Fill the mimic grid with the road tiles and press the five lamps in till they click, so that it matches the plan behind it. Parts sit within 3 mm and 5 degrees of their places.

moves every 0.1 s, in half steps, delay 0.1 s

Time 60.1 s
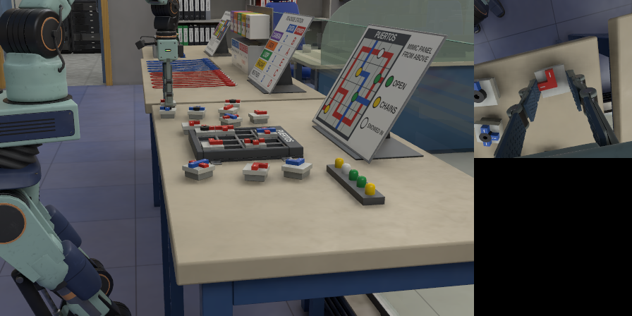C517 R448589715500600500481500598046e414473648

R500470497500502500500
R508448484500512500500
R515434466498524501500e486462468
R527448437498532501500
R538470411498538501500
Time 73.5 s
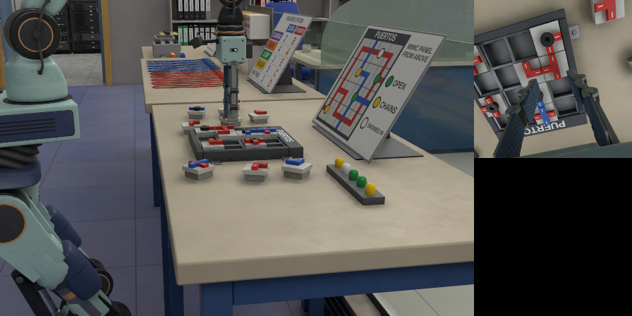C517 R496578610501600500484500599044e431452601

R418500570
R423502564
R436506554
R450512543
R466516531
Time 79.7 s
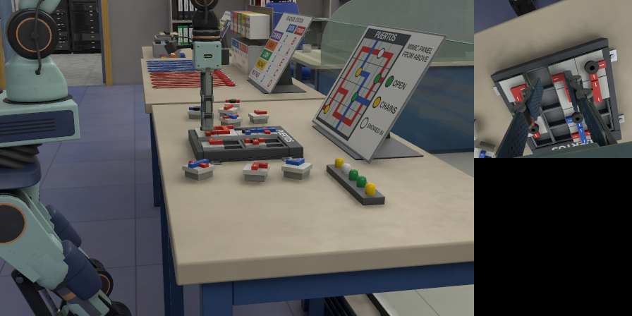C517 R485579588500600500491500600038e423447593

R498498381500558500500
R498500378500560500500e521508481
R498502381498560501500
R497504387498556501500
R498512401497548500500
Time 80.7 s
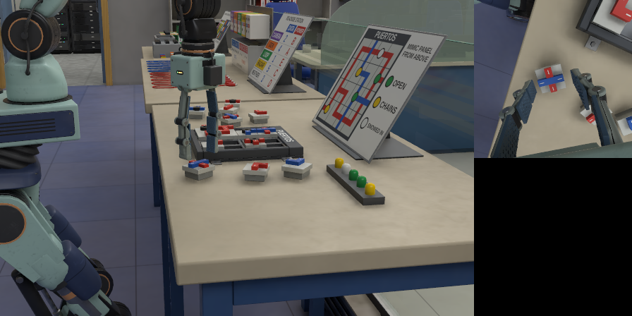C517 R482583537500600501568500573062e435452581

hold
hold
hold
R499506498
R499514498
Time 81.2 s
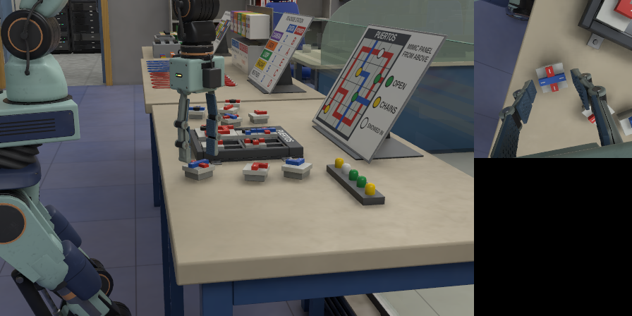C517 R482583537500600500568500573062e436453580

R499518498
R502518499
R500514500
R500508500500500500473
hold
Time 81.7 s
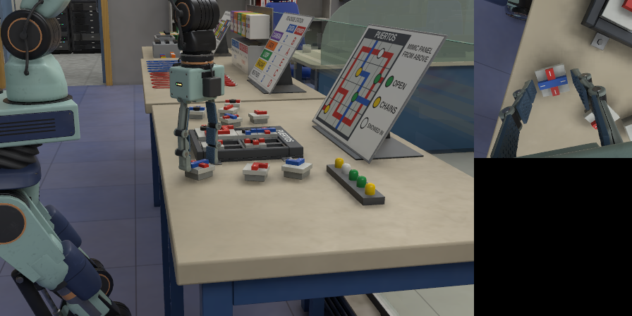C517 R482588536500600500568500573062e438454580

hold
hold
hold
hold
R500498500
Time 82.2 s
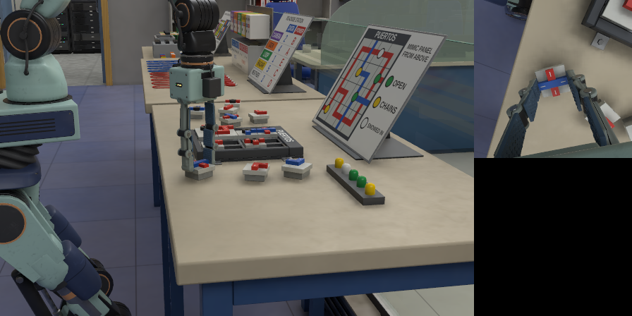C517 R482588536500600500568500573046e439455579

R500486500
R501470504500504500500
R501450517500514500500
R503438533500524500500
R504450565500532503500
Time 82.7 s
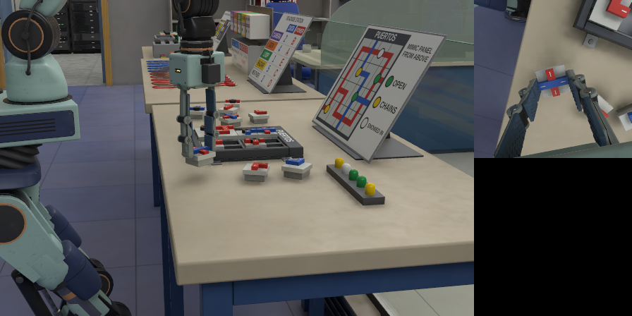C517 R483579539501600500574500568046e434452582

R506470594500538503500
R508488610498542501500
R509496614500542500500
R507502608501540502500
R507504598503538500500
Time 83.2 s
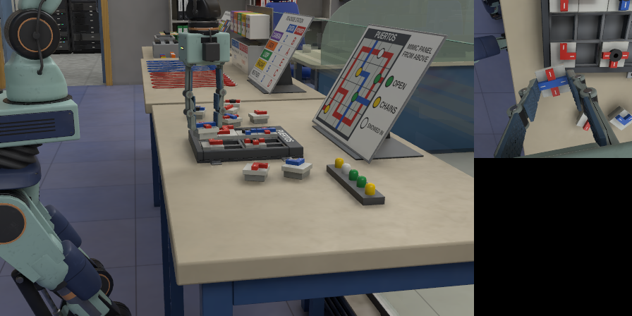C517 R485574566500600499593500537046e424447593

R504508582502530499500
R503510563500520500500
R502512539501512502500
R503512520
R500508507
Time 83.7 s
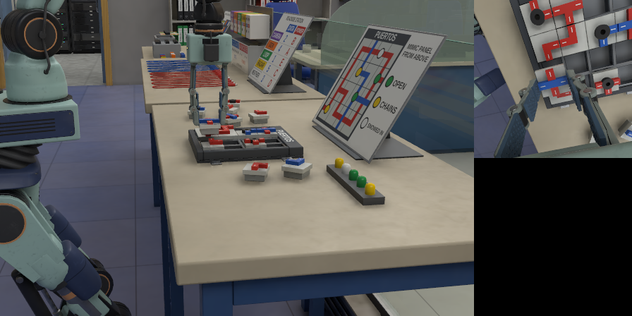C517 R486576583499600499599501516046e423448602

hold
R500500500
hold
hold
R500506500
R502514499
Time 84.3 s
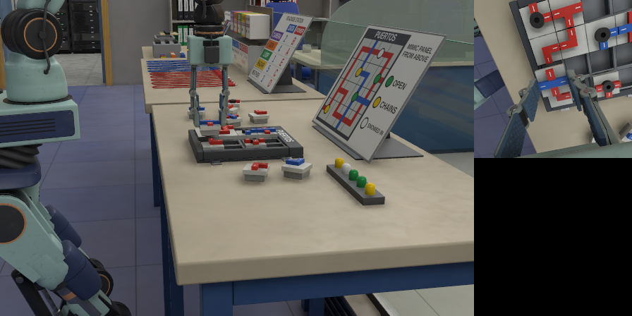C517 R486577584500600500599500516046e423449602

R502522499
R499524498500500497500
R497522500
R500520500
R502518499
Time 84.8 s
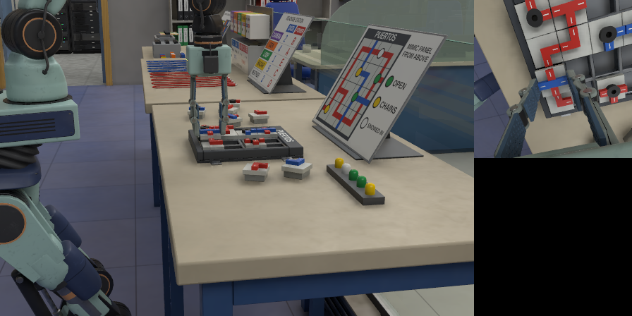C517 R486583584501600500599499516046e426450603

R500516500
R500510500
R500506500
hold
hold
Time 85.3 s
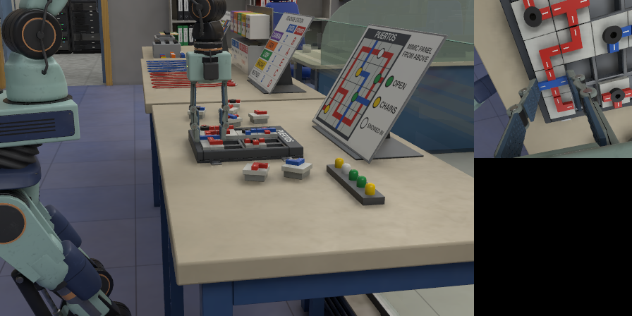C517 R486586584501600500599499516046e429452603

R500502500501500502510
hold
hold
hold
R500498500
R502488499
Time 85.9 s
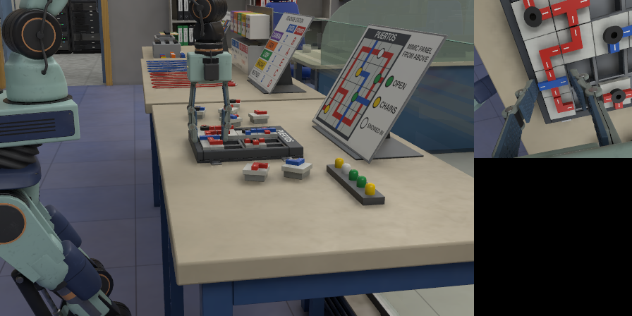C517 R486586584500600501599500516056e430452603

R502476496499498498500
R510466480500488500500
R521464461500474500506
R536476435500456500500
R544490416500440500500
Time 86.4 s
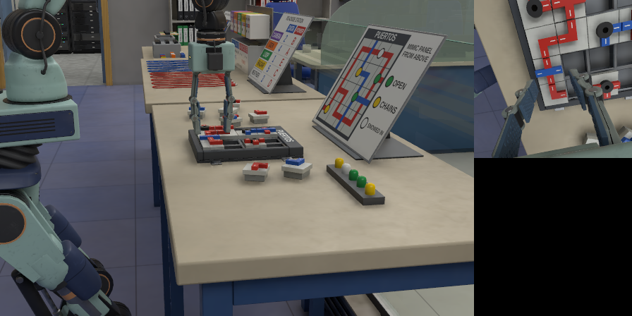C517 R489579579501600500597499526056e427450600

R547498407500434500500
R547500407500434500500
R549500405500434500500
R548502408502434499500
R546506415500438497500
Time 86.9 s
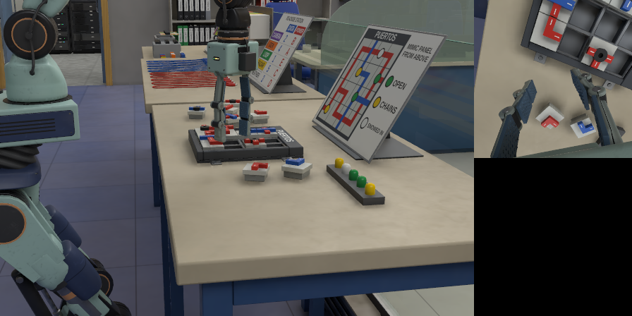C517 R501578554499600500565500576062e439455587

R540510424500446497500e539530458
R531516441499458498500
R522522456499470498500
R512518473499484498500
R509514486499494498500
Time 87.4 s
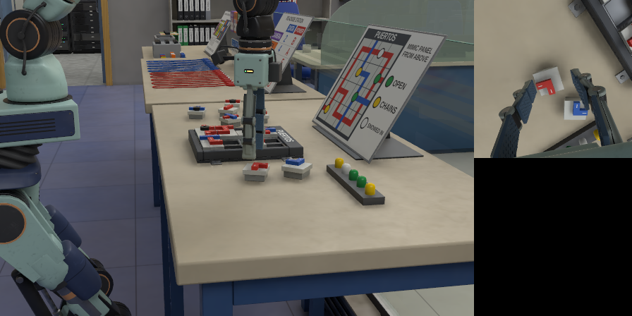C517 R510581535499600501524500597062e449463575

R504506495
hold
R500500500
hold
hold
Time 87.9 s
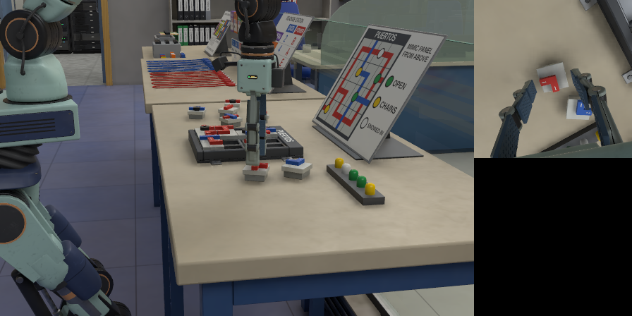C517 R511583533500600500521500598062e451464574

hold
R500506500
R502514499
R502520499
R500518500
R500512500
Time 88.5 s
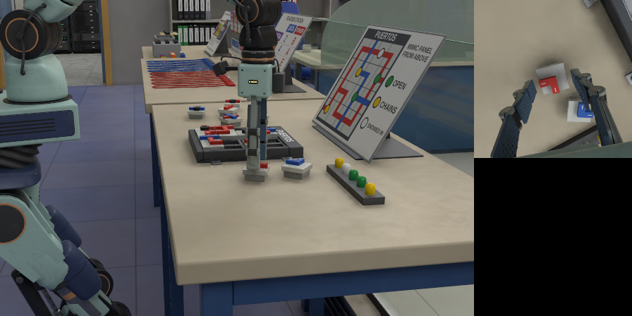C517 R512586533500600500521500598062e452466574

R500508500500500500473
hold
hold
hold
hold
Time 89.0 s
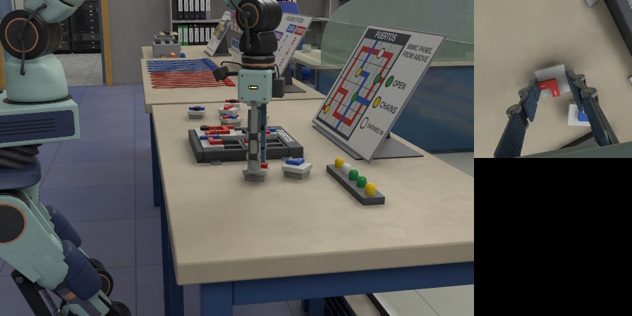C517 R511588533500600500521500598046e453467573

hold
R500498500
R501484502
R501466504500504500500
R501444522500516500500
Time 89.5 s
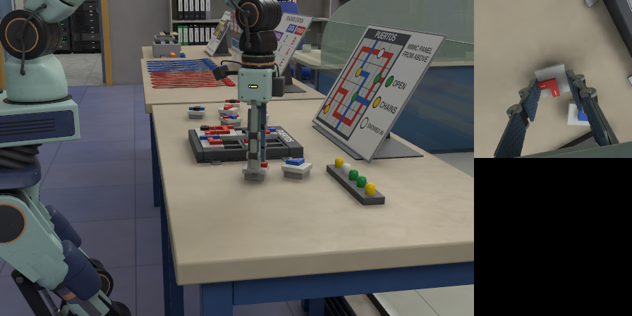C517 R512587533500600500521500598046e452466574

R503434543500530500500
R504450575498540501500
R506474604500546503500
R508492620500550503500
R510498623500552500500
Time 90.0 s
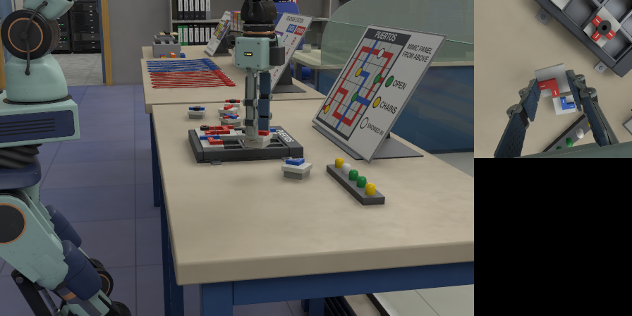C517 R513574549500600500549500587046e446459585

R509500624500552500500
R508500622500550500500
R508502622501550502500
R508502620501550502500
R508502617500548500500
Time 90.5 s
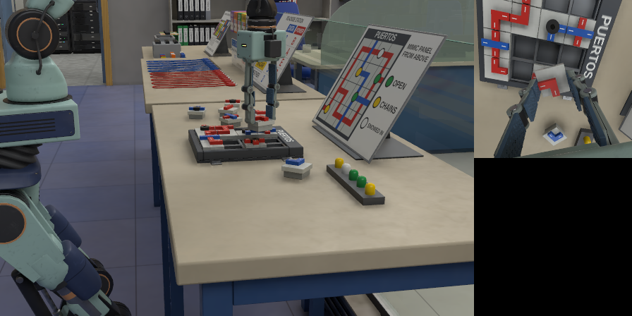C517 R516574583500600500584500554046e442460603

R507502608500546500500
R506504591500538500500
R505510569502526499500
R503514543502514499500
R501514522500506500500
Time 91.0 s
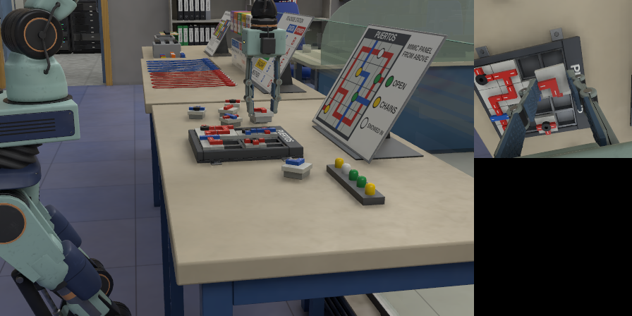C517 R518575610500600500598500519046e440464617

R502508509
R500502503
R500500500502500499500
R500500500
hold
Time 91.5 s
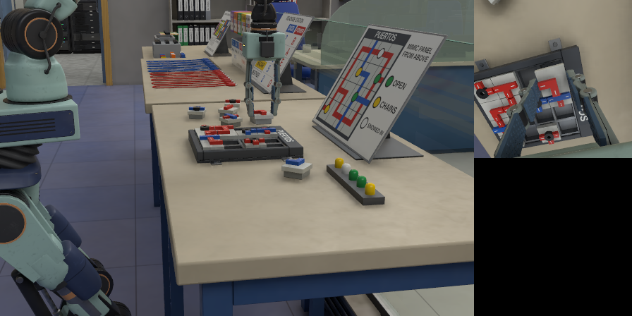C517 R518577613500600500599500517046e441465618

hold
R500506500
R500514497
R500522497498502501500
R499524498
R498524501500500500500e506512511
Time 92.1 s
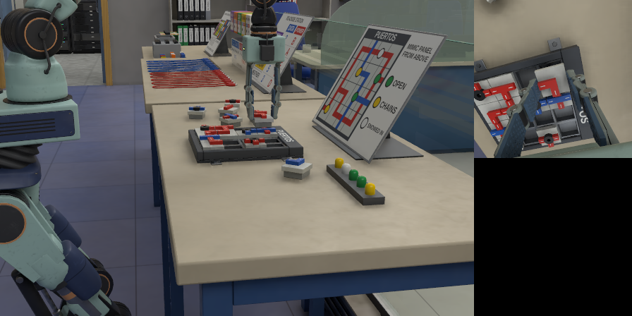C517 R518580613500600500599500516046e442466619

R498522501
R500520500
R499516498
R500510500
R500506500
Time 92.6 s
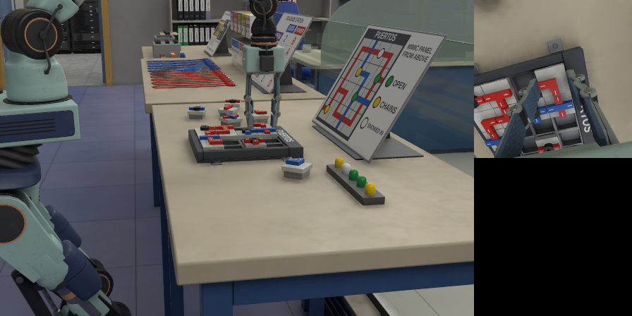C517 R518585613500600500599500516046e444469620

hold
hold
R500504500498500501510
hold
hold
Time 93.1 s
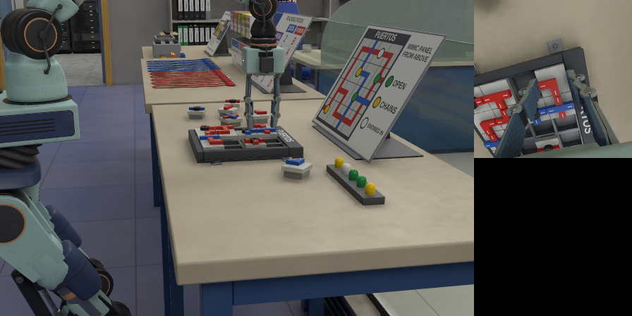C517 R518586613500600500599500516047e444469620

hold
R500494500
R501480502
R501468517
R499462541500496500500
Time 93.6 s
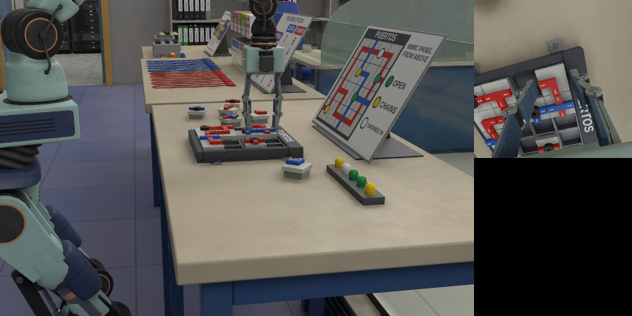C517 R518584613500600500599500516056e443469620

R499468571500494500506
R499484598500492500500
R500498613500492500500
R499500618500492500500
R497502612500492500500
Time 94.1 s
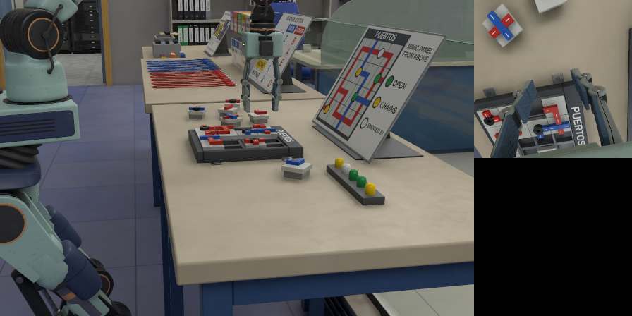C517 R518578634500600500598500521062e439470627

R497506605500492500500
R499514588502492499500
R499522568
R499522546503498500500
R501518527
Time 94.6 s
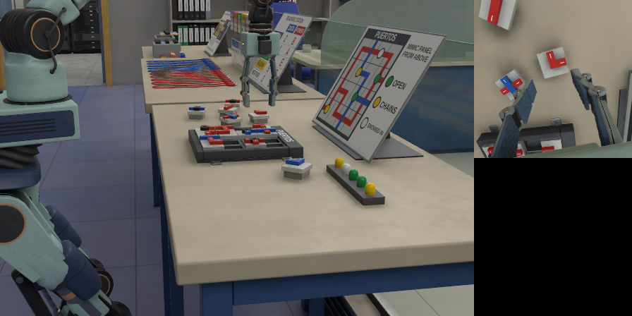C517 R518581661500600499596500528062e440479637

R501512512
hold
hold
R500500500
hold
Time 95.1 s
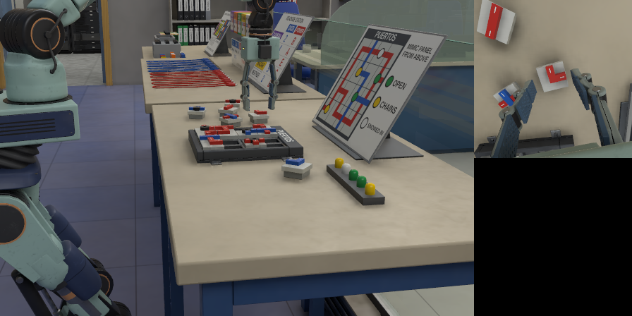C517 R518584664500600500596500528062e441481638

R501504502499498498500
R501510502
R498514501
R497518500
R500514500
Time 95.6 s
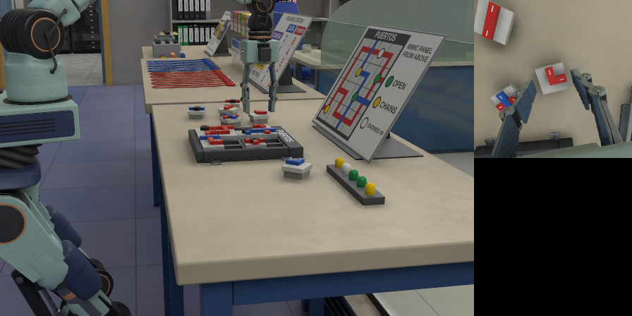C517 R518586665500600500596500529062e441482639

R500510500
R500504500500500500473
hold
hold
hold
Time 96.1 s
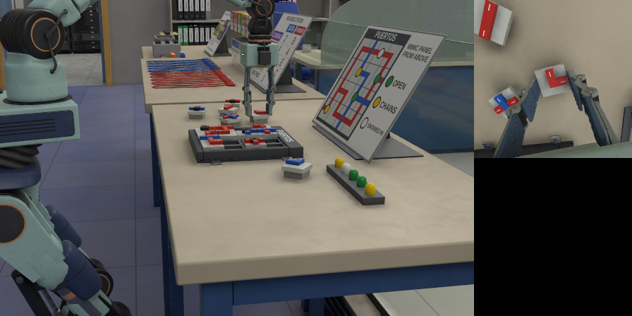C517 R518588665500600500596500529046e441483639

hold
hold
R500492500
R500480500
R501460492500490500500
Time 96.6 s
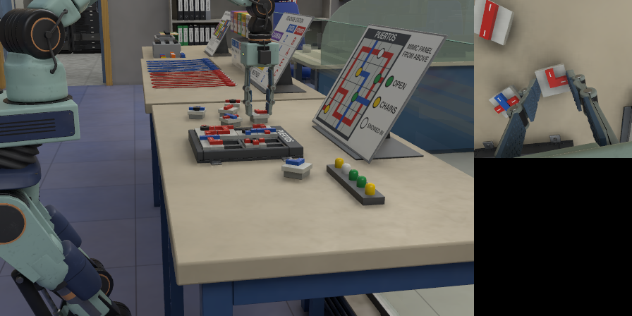C517 R518587665500600500596500529046e441483639

R503440475500476500500
R504440446501464502500
R506460415501454502500
R507482397501448502500
R508492388500448500500e507466450
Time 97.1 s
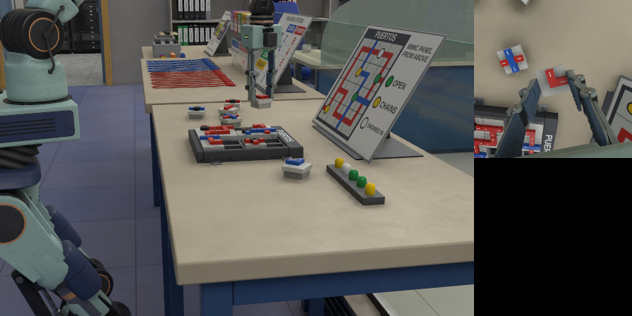C517 R519574650501600500582499557046e440473630

R509498383498448501500
R509500383498446501500
R510500384500446500500
R509498383500446500500
R509498386500446500500
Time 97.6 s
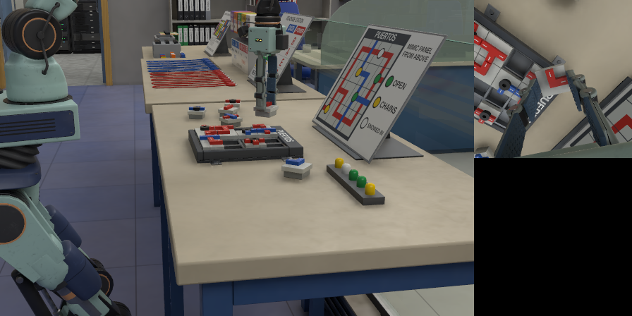C517 R521574618500600500544500590046e442465615

R509500383500446500500
R508502388500448500500
R509502393500450500500
R508504411500458500500
R507508430499470498500
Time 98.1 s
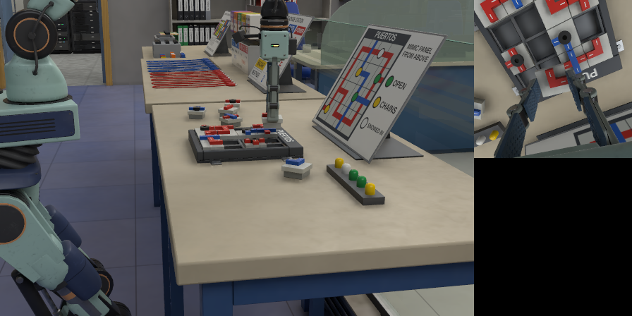C517 R523574587500600500497500600046e446462598

R504512449499480498500
R503512470
R502510486
R500506497500498500500
hold
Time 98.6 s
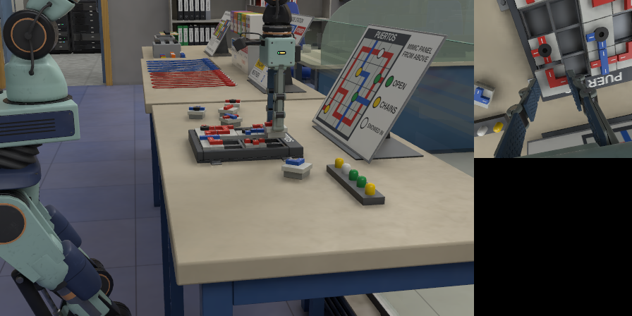C517 R524577578500600500484500599046e449463591

hold
hold
R502506499
R502514499
R502522499
R500524500
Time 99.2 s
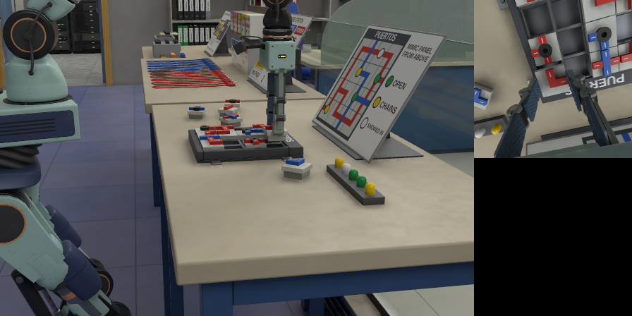C517 R524579577500600500483500599046e449463591

R500522500
R500522500
R500520500
R500516500
R500510500
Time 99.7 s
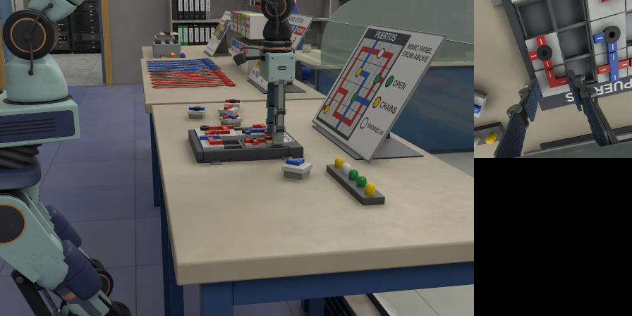C517 R524585577500600500483500599046e452466591

R500506500
hold
hold
R502504499498500501510
hold
hold
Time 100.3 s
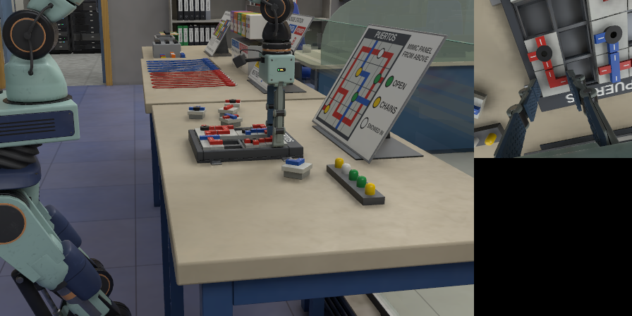C517 R524586577500600500483500599047e452466591

R498500501
R498492501
R500478500
R504466482500490500500
R512462453502470499500
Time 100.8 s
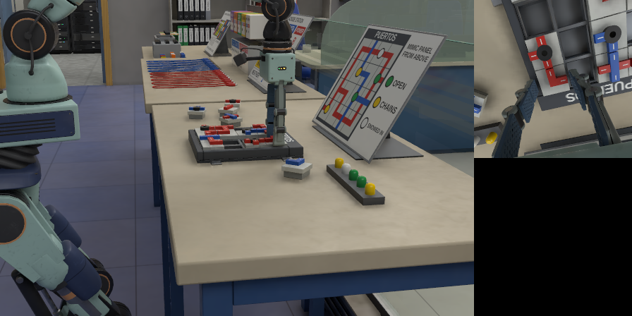C517 R524584577500600499483501599056e452466592

R518470421503450500506
R523486397501436502500
R525500388500430500500
R523506392502430499500
R521512406502438499500
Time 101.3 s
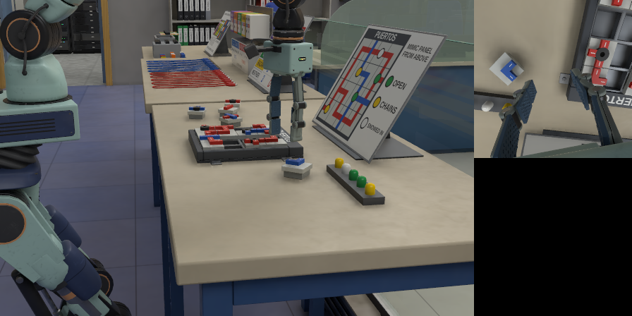C517 R528578555500600500440500580062e454467577

R518522428499454498500
R511526452499470498500e516524475
R505522471499484498500
R502514486
hold
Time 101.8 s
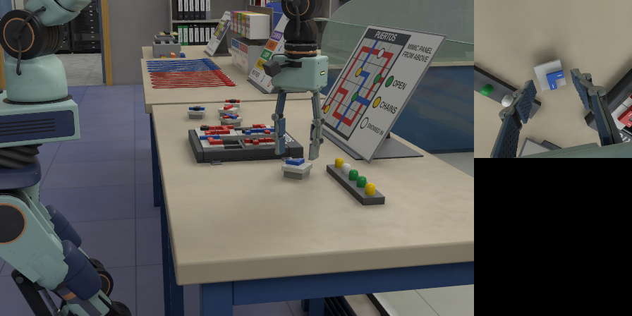C517 R532583538500600500414500551062e458475566

hold
hold
R502508499
R502514499
R500518500
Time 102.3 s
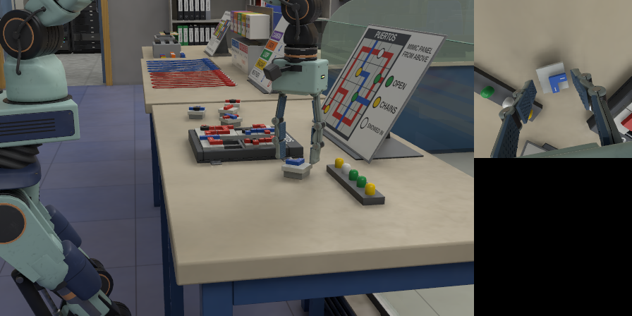C517 R532585537500600500414500551062e459475565

R500518500
R500514500
R500508500
hold
hold
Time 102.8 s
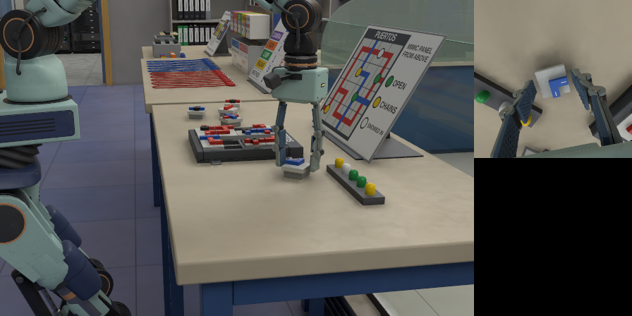C517 R532589537500600500414500551062e460477565

R500500500500498500473
hold
R500500500500500500500
hold
hold
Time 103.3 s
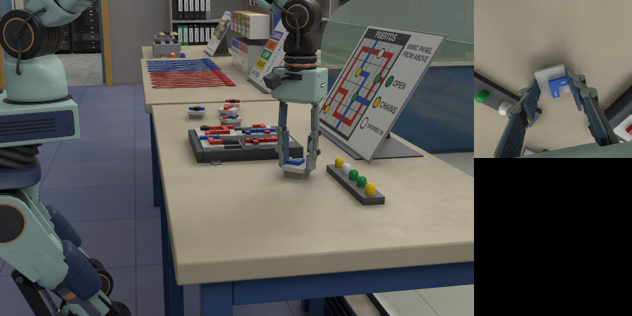C517 R532589537500600500414500550046e460477565

hold
R500498500
R500488500
R498474501500498500500
R496452511500490500500
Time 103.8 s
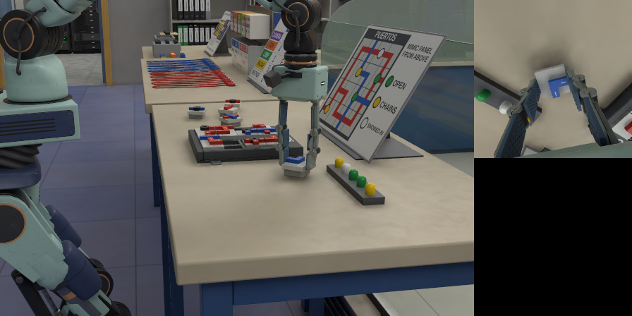C517 R532587537500600500414500550046e460476565

R488438527500480500500
R476446554500472500500
R464466578501468502500
R459484591501464502500
R455494597501462502500
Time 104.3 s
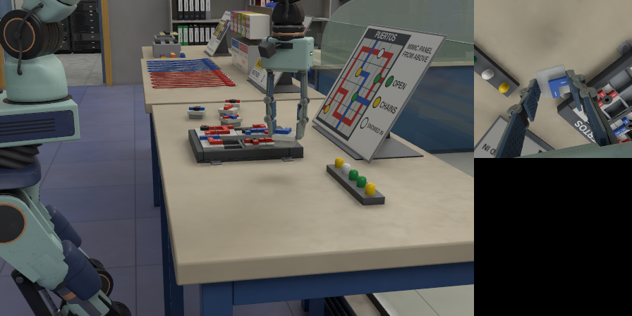C517 R526575550501600500404501529046e451466570

R453500601500462500500
R453500601500462500500
R456500591500466503500
R462502579501470502500
R471508567501476502500
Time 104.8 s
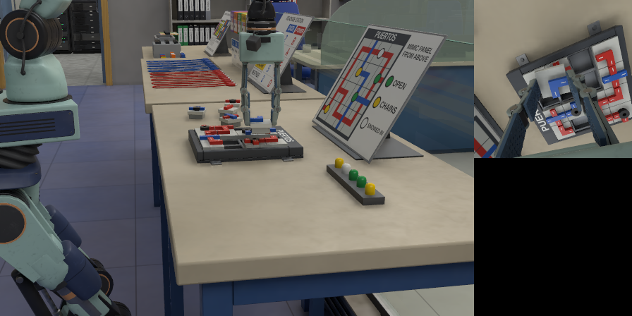C517 R514575577500600500400500495046e441456579

R476512551501484502500
R486512531500492500500
R494512515
R498506507
R500502503501500502500
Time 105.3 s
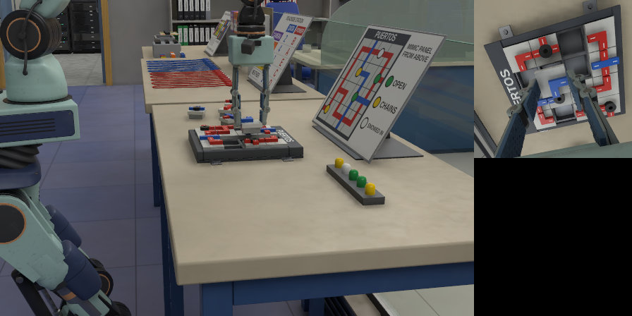C517 R510578587500600499401500484046e439455583

R500500500
hold
hold
hold
R502506499
R503514500
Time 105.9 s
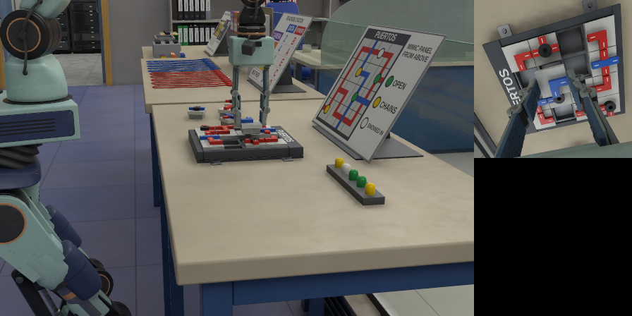C517 R510578587500600500401500484046e440455583

R501522502
R500524500
R500524500
R500520500500500497500
R500518500
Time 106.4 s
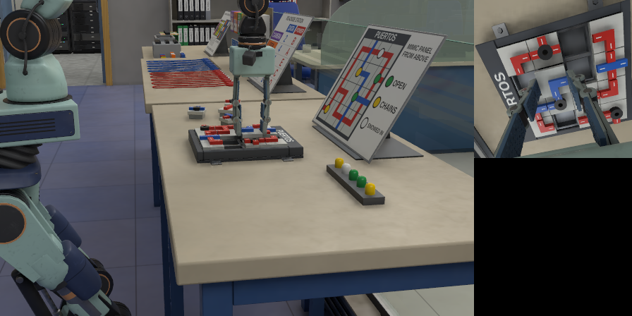C517 R510584587500600500401500484046e443457583

R503518500
R503516500
R503506500500500500500
hold
hold
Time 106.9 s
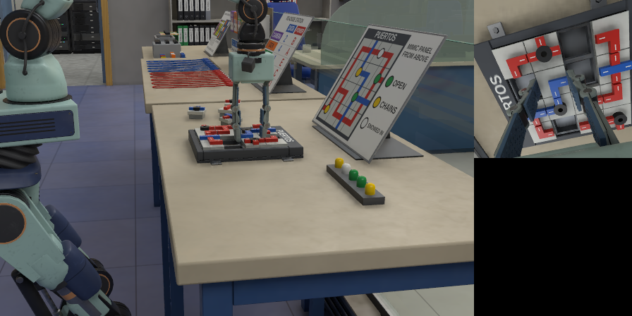C517 R510587587500600500401500484046e444459583

R503502500500500500510
hold
hold
hold
R497492500
